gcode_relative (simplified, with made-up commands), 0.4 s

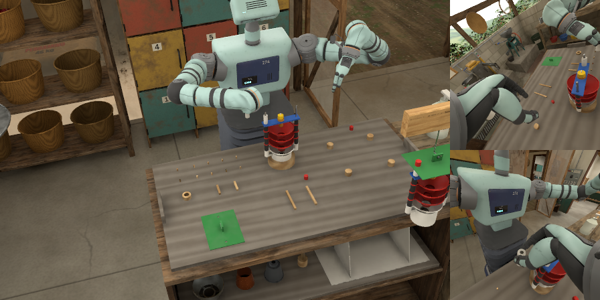R 373 -125 281, -51 -30 -81, -50 86 -1, 4, tips 13 27 105, 13 50 105, 5 37 56. L 455 186 362, -13 -23 -96, -85 52 0, 20, tips 12 -17 104, 13 -62 105, 6 -37 62. Base. Camera 1873 -493 1306, -78 14 -62, 24 97 -8

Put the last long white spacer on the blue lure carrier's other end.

T1 G91 G1 X13.4 Y81.1 Z45.4 A0.0 B0.0 C-15.2 S0.0
T2 G91 G1 X0.0 Y0.0 Z0.0 A0.0 B0.0 C0.0 S19.9
